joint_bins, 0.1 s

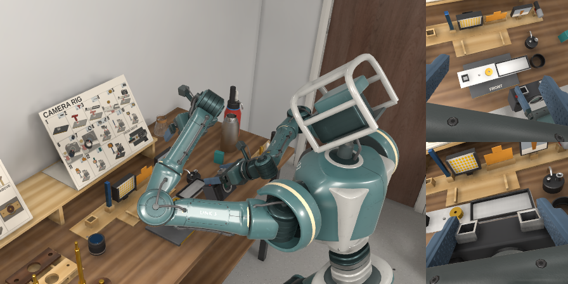R joints 85 13 -99 123 21 -92 -80, 444 49 202, 84 21 -50, 23 -97 -3, 93. L joints 96 51 -50 120 83 -102 -130, 446 194 425, 62 -16 -77, -25 -97 1, 110. Torso joints 336. Base. Camera -404 970 1120, 58 -62 -53, -70 -71 5

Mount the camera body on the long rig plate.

128 128 126 126 123 130 129 174 128 128 128 128 128 128 128 255 128 128 128 128
